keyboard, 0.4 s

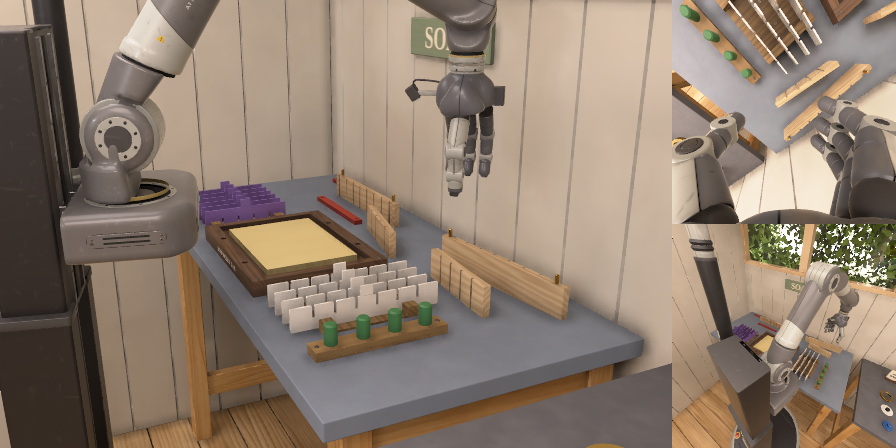R 218 306 1217, 1 100 4, 34 -4 94, 95, tips 0 -66 176, 30 52 178, 0 52 178, -30 52 178. Base. Camera 575, 0 31 95, 100 2 0

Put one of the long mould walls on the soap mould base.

> d43 f55 w47 i1 e17 l1 x33 thumb 0 12 1 index 0 -14 0 middle 0 -14 0 ring 0 -14 0
